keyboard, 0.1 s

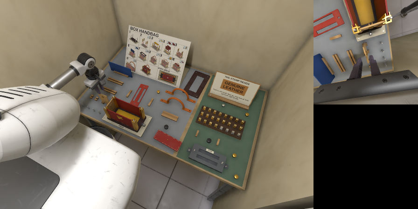R -361 861 667, 1 100 0, -50 0 -87, 22. Base. Camera 1007, -4 84 54, 100 4 0

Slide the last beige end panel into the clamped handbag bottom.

> f6 q1
